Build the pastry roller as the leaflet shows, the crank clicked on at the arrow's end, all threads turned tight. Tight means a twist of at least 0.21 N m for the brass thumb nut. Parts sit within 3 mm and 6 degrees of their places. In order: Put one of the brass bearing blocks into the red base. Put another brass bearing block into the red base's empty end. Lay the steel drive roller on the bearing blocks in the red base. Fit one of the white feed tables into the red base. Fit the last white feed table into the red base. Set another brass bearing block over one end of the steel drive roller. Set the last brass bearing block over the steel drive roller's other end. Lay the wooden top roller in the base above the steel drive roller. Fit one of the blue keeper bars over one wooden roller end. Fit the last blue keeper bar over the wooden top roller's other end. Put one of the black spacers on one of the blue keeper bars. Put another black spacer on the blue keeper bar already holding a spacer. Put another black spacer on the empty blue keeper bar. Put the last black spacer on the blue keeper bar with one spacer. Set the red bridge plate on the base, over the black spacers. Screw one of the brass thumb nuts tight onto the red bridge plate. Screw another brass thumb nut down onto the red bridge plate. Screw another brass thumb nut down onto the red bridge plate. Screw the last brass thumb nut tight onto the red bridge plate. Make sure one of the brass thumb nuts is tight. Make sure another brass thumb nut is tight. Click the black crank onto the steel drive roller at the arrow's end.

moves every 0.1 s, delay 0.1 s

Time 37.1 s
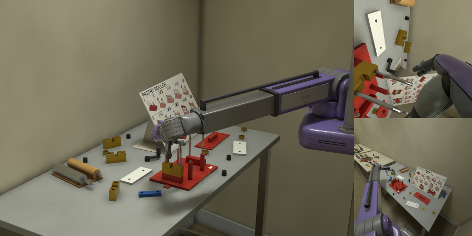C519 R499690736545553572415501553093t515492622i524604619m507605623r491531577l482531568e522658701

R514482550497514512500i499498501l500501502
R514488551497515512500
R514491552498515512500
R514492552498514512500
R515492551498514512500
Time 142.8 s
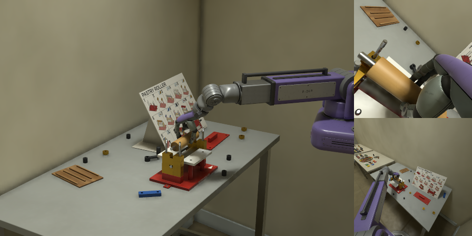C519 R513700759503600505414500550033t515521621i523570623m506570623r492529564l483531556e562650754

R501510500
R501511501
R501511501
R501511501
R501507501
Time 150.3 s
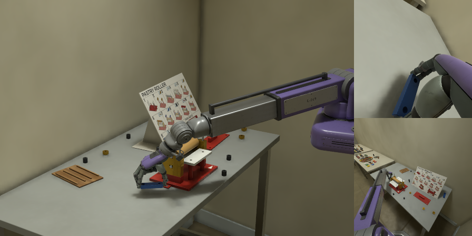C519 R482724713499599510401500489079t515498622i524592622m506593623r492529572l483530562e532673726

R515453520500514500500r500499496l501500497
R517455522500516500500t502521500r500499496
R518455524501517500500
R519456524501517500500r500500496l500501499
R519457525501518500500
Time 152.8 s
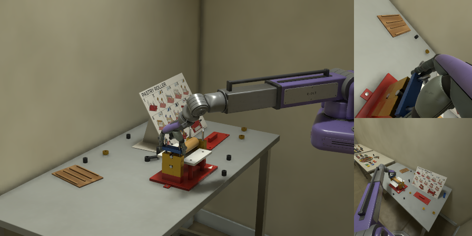C519 R500704739507599511414500551080t515498622i524594622m506592623r492529564l483531556e546652733

hold
hold
R501489500
R501480500
R501475501
R501476501
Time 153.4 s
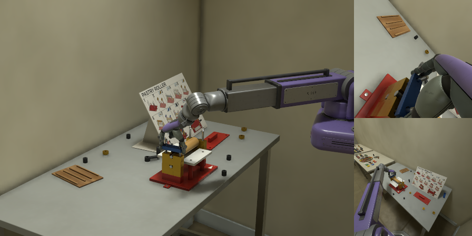C519 R500700739507599511414500551080t515497622i524594622m506592623r492529564l483531556e546650733

R501475501
R501477501
R501485501
R501494501
hold
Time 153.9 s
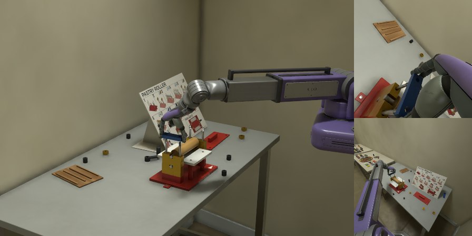C519 R500690739507599511414500551080t515497622i524593622m506592623r492529564l483531556e546641733

hold
hold
R501500501497500503500
R501501501494500505500
R502502502493500506500
R502502502493500506500
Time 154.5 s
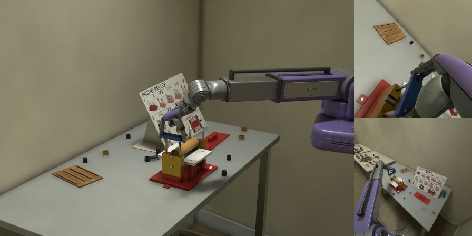C519 R500690739504600507414500551080t515497622i524593622m506592623r492529564l483531556e547641735

R502506501
R501511501
R500522500
R500530500
R500530500
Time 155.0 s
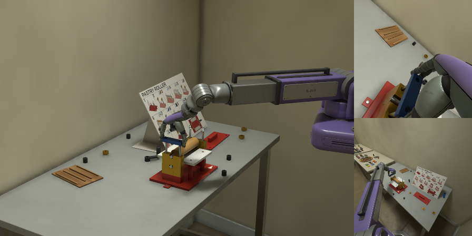C519 R500696739498600501414498551080t515497622i524593622m506592623r492529564l483531556e550647738

R501523500
R501512500
hold
hold
R500500501t501517500i500488501m500496500
Rt500506501i500496501m500499500r500500499
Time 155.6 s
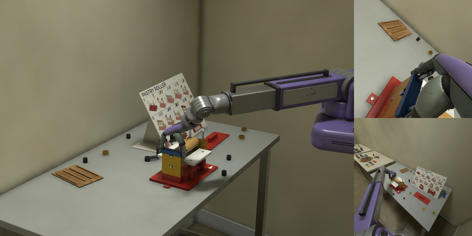C519 R500706738498600501414498551080t514497622i524593622m506591623r492529564l483531556e550655737

Rt500499500i500501500m500501500r500500501l500500501
Rr499500500l499500500
Ri499500500m500501500r500500499l500500499
Rt500499500i500499500m500501500r500500499l501500500
Rt500497500i500502499m500503500l501500500
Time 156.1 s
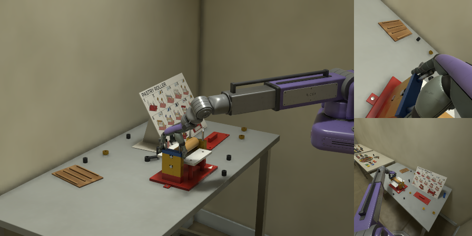C519 R500706738498600501414498551084t514495622i523596621m506593623r492529564l482531556e550655737

Rt501494500i501505499m500507500r500500503l500500502
Rt501494500i500507498m500507500l500500508
Rt501496500i500504499r499501509l500500507
R501497501i500501500l500501510
R501483502i500499500
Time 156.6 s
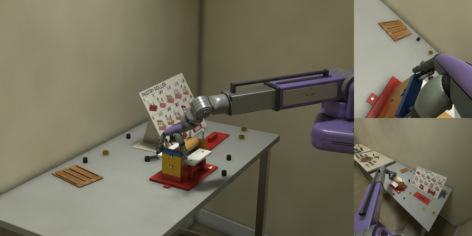C519 R500706738498600501414498551093t515487622i524602620m506600623r492529571l483531562e550655737

R501467504t500503500i500501500m500503500r499502505
R502455508t500504500i500501500r500501503l500501503
R503453512r500501503
R504453521l500501502
R505456530500499500500l500501502
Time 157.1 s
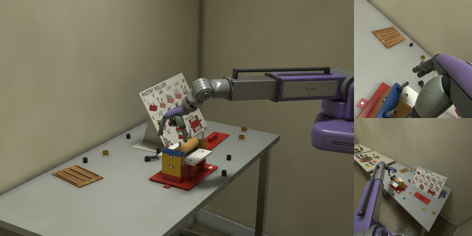C519 R501687742498600501414498551093t515491622i524602620m506603623r492531578l482532569e551641740

R506461539
R506466545501498499500
R506472550
R507476552501498500500
R508479554501499500500
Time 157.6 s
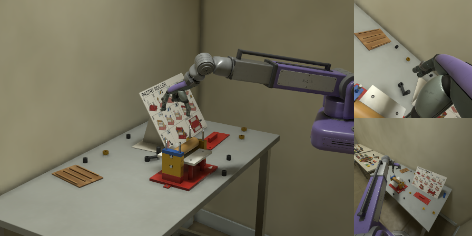C519 R504670764499600501413499549093t515492622i524602620m506603623r492531578l482532570e554626757

R508481555501499500500
R507484556501499499500
R507486555501498499500
R508488555502498499500
R508489556
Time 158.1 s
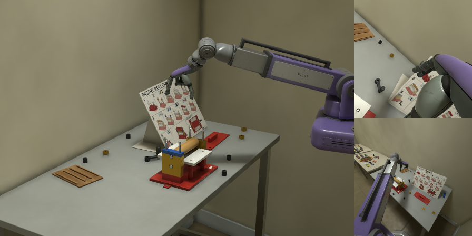C519 R507662792500600503411499546093t515492622i524602620m506603623r492531578l482532570e558618781

R508491556501499500500
R508492557501498500500
R508493557501498500500
R508493556501498500500
R508494557501499499500
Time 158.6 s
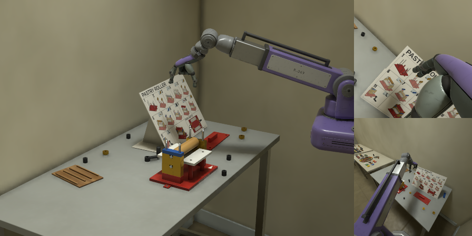C519 R511658820501600504410499543093t515492622i524602620m506603623r492531578l482532570e561615805

R508494558502499499500
R508495558502499500500
R508496557501498500500
R508497556501498500500
R508498557
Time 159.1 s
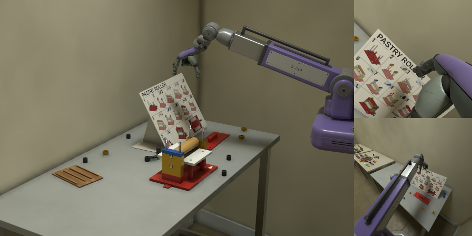C519 R515655850501600505408499540093t515492622i524602620m506603623r492531578l482532570e564613829

R508498557501499499500
R508499557501498499500
R508499556
R508500557502498500500
R508501556
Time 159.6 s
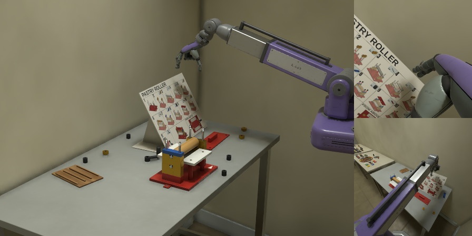C519 R519655879502600507407500537093t515492622i524602620m506603623r492531578l482532570e566612854

R508503556501499500500
R508504556501499500500
R508506555502498499500
R508510554
R508516553501498500500
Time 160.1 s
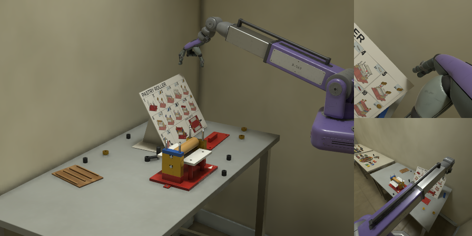C519 R522658908503600509406500534093t515492622i524602620m506603623r492531578l482532570e567613880

R507526548
R506535539501499500500
R504545526
R503551515
R502555507501500500500
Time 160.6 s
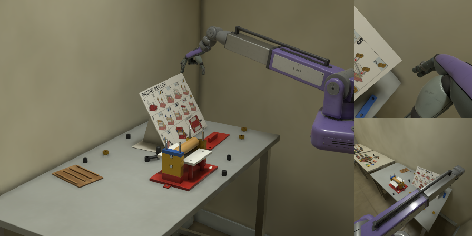C519 R525676928503600509405500532093t515492622i524602620m506603623r492531578l482532570e569626900

R501556503
R501556500
R501554500
R501552500
R501547500
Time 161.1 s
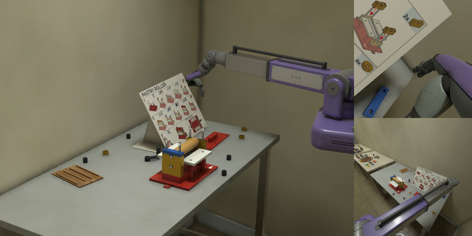C519 R525705930503599510405500532093t515492622i524602620m506603623r492531578l482532570e569651901

R501540499
R501530499
R501516499
hold
hold
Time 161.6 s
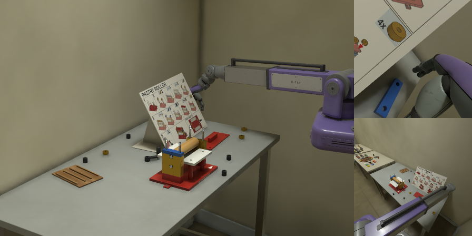C519 R525721930503599510405500532093t515492622i524602620m506603623r492531578l482532570e569668902

hold
hold
hold
R500499499
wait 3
R500511496
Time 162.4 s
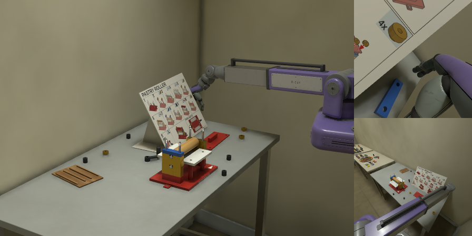C519 R525721929503599510405500532093t515492622i524602620m506603623r492531578l482532570e569668901

R499523493
R499527493
R500523495
R501519497
R501515499
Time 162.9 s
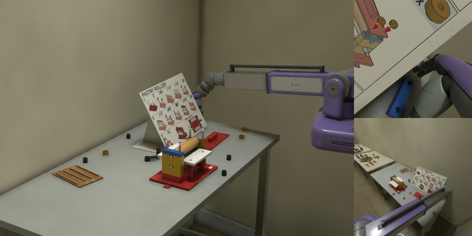C519 R524731927503599510405500532093t515492622i524602620m506603623r492531578l482532570e568676899

R501508501
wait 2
Rt500502500i500499501m500499500
Rt500505500i500496501m500496499
Rt500505500i500496501m500496500
Rt500505500i500497501m500496500
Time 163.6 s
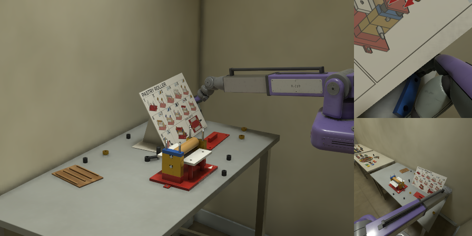C519 R524735927503599510405500532093t515493622i524601620m506602623r492531578l482532570e568680899

Rt500505500i500499500m500495500
Rt500505500m500495500
Rt500505500i500498501m500495500
Rt500501500i500499500m500499500
Ri500496501
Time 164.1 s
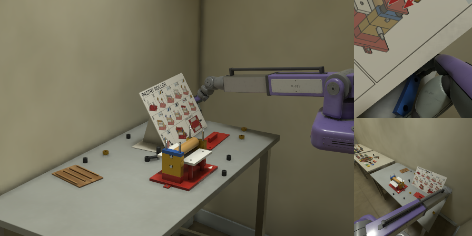C519 R525735927503599510405500532082t515499622i524598621m506596623r492531578l482532570e568680899

Rt500504500i500502499m500498500r500500499
Rt500512500i500499500m500494500r500499497l501499498
Rt501519500i500496501m500490500r500499496l501499496
R502497499t501520500i500493502m500489500r500499496l502499496
R506485498t501523499i500489502m500484499r500499496l502499496
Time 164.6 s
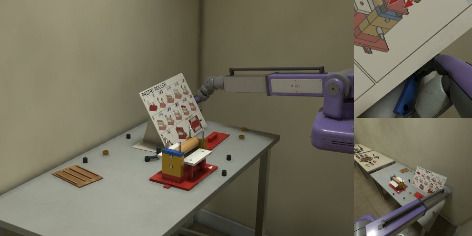C519 R525735927503599510405500532080t515501622i524598621m506596623r492531577l482532568e568680899

R513472496500501500500r500499496l501500496
R525465491499503500500i499490502m500484499r500499496l501499496
R535466486499504499500r500499496l501499496
R540467480500505499500r500499496l501500496
R539468475500506499500
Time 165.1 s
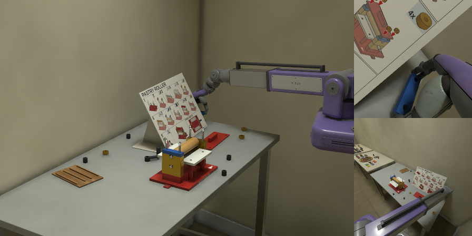C519 R534723924504599509406501535079t515501622i524596621m506595623r492529571l484530562e577669895

R535467468500506499500r500499496l500500498
R529468462501506499500r500499496l500500498
R519471455501506499500
R510474449501505499500
R501478447501504498500r500500497
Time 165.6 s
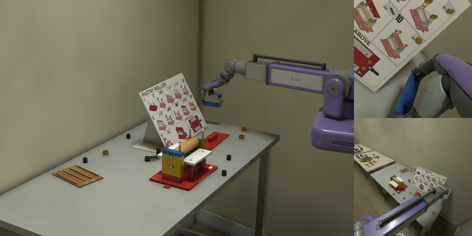C519 R549707907506599510411501545079t515501622i524596621m506595623r492528567l484531557e591655875

R495483446
R489486446500502499500
R487489446499501499500
R485490446499501498500
R485491446
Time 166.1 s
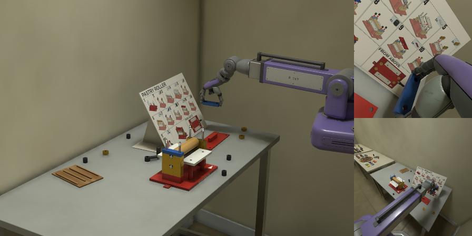C519 R546698879509599511413502549079t515501622i524597621m506595623r492528565l484531556e589648849

R484492445
R485493447499500499500
R485494446
R485494446499499499500
R486494445
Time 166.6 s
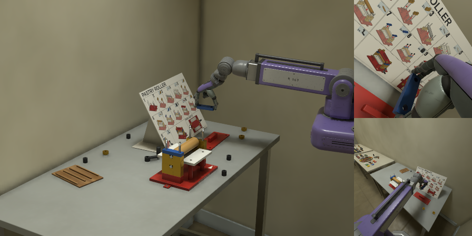C519 R538695851511599511414505550079t515501622i524597621m506595623r492528565l484531556e582645827

R487494445
R488494445
R489494445499500500500
R490494445
R492494445499500501500
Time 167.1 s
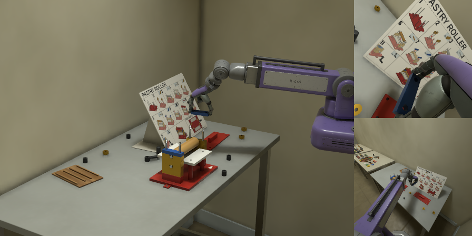C519 R531692822512599510413505550079t515501622i524597621m506595623r492528565l484531556e576642804

R493494445499500502500
R494494445499500502500t500523499i500492502r500501498
R496494447499501503500
R497494450499501503500
R498495457499500503500
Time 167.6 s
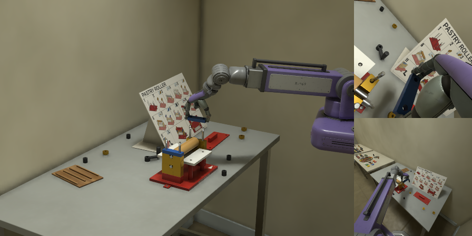C519 R526689793509599510414503550079t515501622i524596621m506595623r492528565l484531556e573641781

R499496467499500503500
R500497482
hold
hold
hold
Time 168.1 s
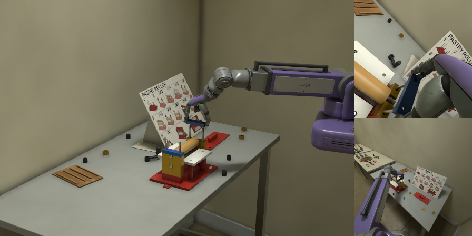C519 R525688779505599509414500551079t515501622i524596621m506595623r492528565l484531556e573640769

hold
hold
R501500502
hold
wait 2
R501501502497500502500
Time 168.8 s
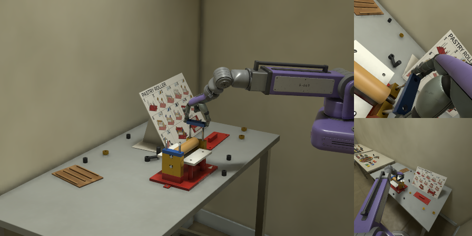C519 R525688779505599509414500551079t515501622i524596621m506595623r492528565l484531556e573640770

R501503503494499504500
R502507503495499503500
R502512501
R501522501
R501530502
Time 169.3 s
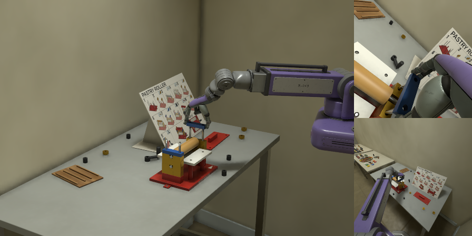C519 R525691780502600504413500550079t515501622i524596621m506595623r492528565l484531556e575643772

R501530502i499493502m500485500
R501523501
R501513501
hold
hold
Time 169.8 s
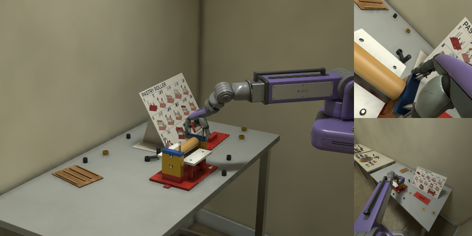C519 R525704780502600504413500550079t516501622i524596621m506595623r492528565l484531556e575653772

Rt500518499i499495501m500489500
Rt500506500i500498500m500496500r500500499
Rt500499500i500501500m500501500r500500499l499500500
Rr499500500l499500500
Rt500499500i500501500m500501500r499500500l501500500
Rt500499500m500501500r500500501l501500500
Rt500497500i500503499m500503500r501500500
Rt499494500i500504499m500504500r500500503l500500502
Rr499501506l500500509
Rt499497500i500501500l499500507
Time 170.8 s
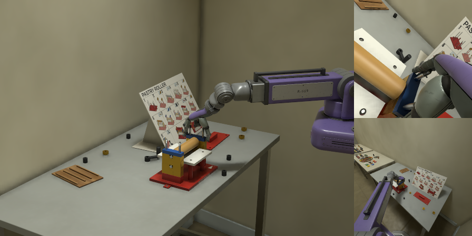C519 R525704780502600504413500550090t515495622i524601620m506600623r492528567l483531557e575653773

R501496501i500499500m500501500l499501510
R501483500r500501503
R501469499r500501503
R503463498500502500500r500501503l500502505
R506463496500504500500t500501500i500502500m500498500r500501504
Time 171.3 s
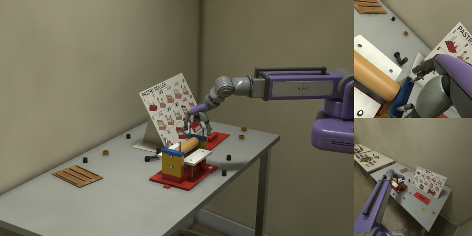C519 R525696779502600504413500550092t515493622i524601620m506601623r492530575l482531568e575648772

R512466493500507500500t500505500i500499501m500495500
R518470489500510500500t500508500i500495502m500491500
R525476485500514500500t500511500i500491502m500489500
R530483482500516500500t500511500i500490502m500489500
R533495481500518499500t500511500i500490502m500489500
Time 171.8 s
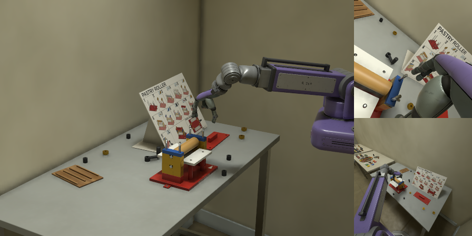C519 R534681774502600503423499564075t515502622i524595622m506591623r492531578l481533571e580635766

R535509480500519499500t500509500i500491501m500489500
R533525481500519499500t500507500i500491501m500489500
R531537482500518499500t500506500i500490500m500489500
R525546486500514498500t500505500i500489500m500495500
R520551489500511499500t500506500m500495500
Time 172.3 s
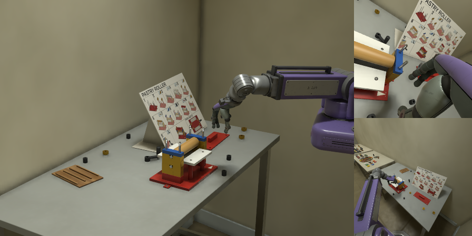C519 R550691764503600503448499585047t515515622i524580623m506574623r492531578l481533571e588641753

R514552493500508499500t500507500i500496500m500498500
R511552494500506499500t500507500i500496500
R507545497500504499500t500500499i500495499m500497499r500500499l501500500
R505534499t500499500i500497500m500499500
R503519500499501500500t500502500m500501500
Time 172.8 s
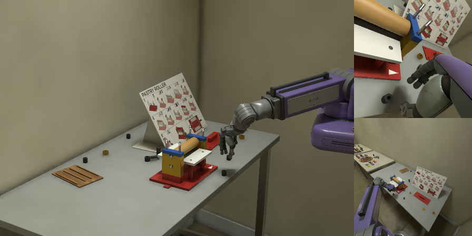C519 R556717760505600503458499591034t515522622i524571623m506570623r492531578l482533571e591662747

R501506500t500507499i500498500m500498500
Rt500501500i500501500m500501500
Rt500501500i500501500
hold
R499506500
R495518498
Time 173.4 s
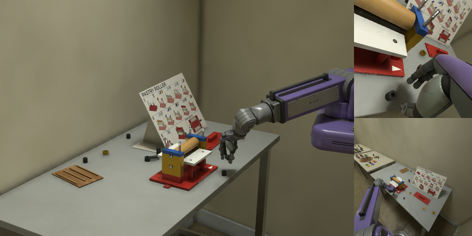C519 R556720760505600502458500591032t515524622i524571623m506571623r492531578l482532570e591666747

R493525497
R494524498
R497520499
R499516500
R500511501
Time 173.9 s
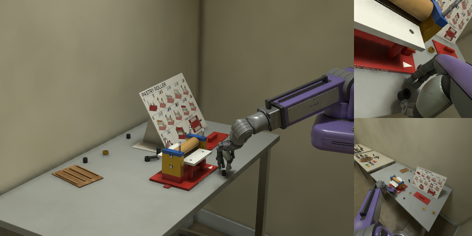C519 R554731759505600502458500591032t515524622i524571623m506571623r492531578l482532570e588675746

hold
hold
hold
Rt500503500i500496500m500497500
Rt500505500i500494500m500495500
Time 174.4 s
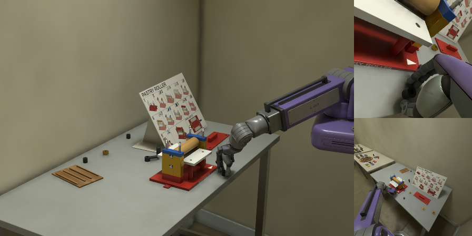C519 R553734759505600502458500591032t515524622i524571623m506571623r492531578l482532570e588677746

hold
Rt500504500i500494500m500495500
Rt500504500i500494499m500495500
Rt500504500i500495499m500495500
Rt500504500i500496499m500495500
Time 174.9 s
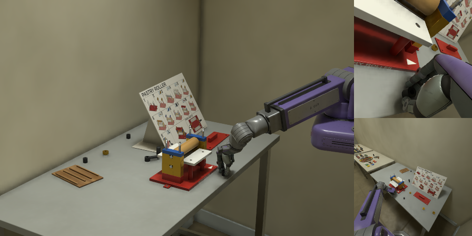C519 R553734759505600502458500591017t515531622i524562623m506564623r492531578l482532570e588677746

Rt500504500m500495500
Rt500499500i500499500m500500499
Rt500504499i499503501m500498499
Rt501511496i499500500m500495498r500499497l501499498
Rt502518494i499495499m499491497r500499496l501499496
R501490501t501517493i499493498m499490496r500499496l502499496
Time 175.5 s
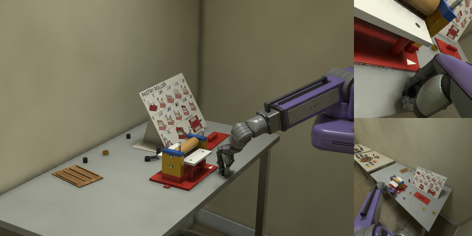C519 R553734759505600502458500591013t516533622i523562623m506561623r492531578l482532570e588677746

R500473501t501516494i499491498m499489496r500499496l502499496
R499457502r500499496l502500496
R497447503r500499496l501499496
R495444505500499500500r500499496l501499496
R491442509r500499496l500499496
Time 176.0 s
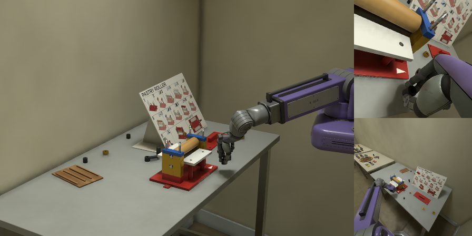C519 R553719759505600502458500591010t516535621i524561623m505560623r492529572l484531563e588665746

R485444513500498500500r500499496
R480447517500497500500r500499496
R473452521501497500500r500500496l501501498
R468458526501497500500
R466473527500496500500
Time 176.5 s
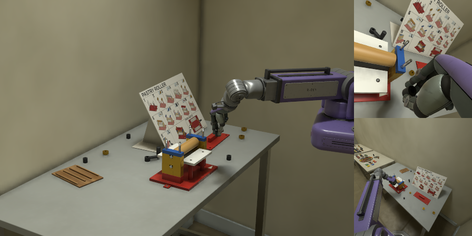C519 R544692766505600502455500589010t516535622i524560622m505560623r492528567l483530559e581643752

R470494525500496501500t500516494r499500497l500501499
R480506518
R491506509
hold
hold
